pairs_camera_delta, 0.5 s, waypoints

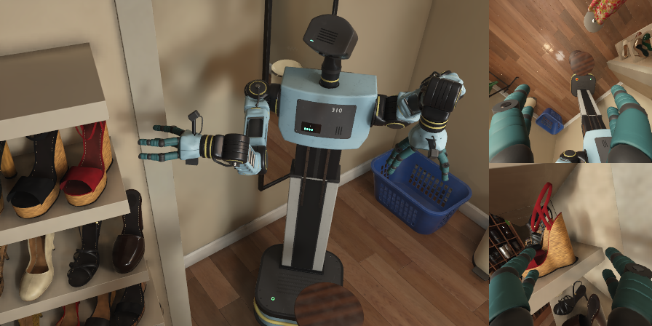R -240 -55 1229, -99 -9 11, 13 -37 92, 100, tips 19 -58 131, 19 58 131, -19 58 131, -19 -58 131. L 436 13 1201, -1 75 66, -98 -13 13, 112, tips 19 66 131, 19 -66 131, -19 -66 131, -19 66 131. Camera 2304, 1 -75 -66

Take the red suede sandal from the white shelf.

R: position x=-43 y=+10 z=-13 rotation rx=+4.6 ry=-3.3 rz=-2.4 grip=-1 thumb thumb_x=+0 thumb_y=+0 thumb_z=+0 index index_x=+0 index_y=+0 index_z=+0 middle middle_x=+0 middle_y=+0 middle_z=+0 ring ring_x=+0 ring_y=+0 ring_z=+0 | L: position x=-1 y=+0 z=+0
